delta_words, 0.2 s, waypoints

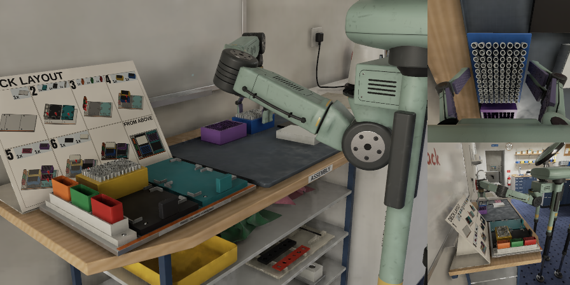R 125 362 1458, 0 100 0, 73 0 -68, 103. Base. Camera 403, -1 29 96, 100 2 0

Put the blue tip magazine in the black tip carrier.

R down 6 tipaway 0 close 27
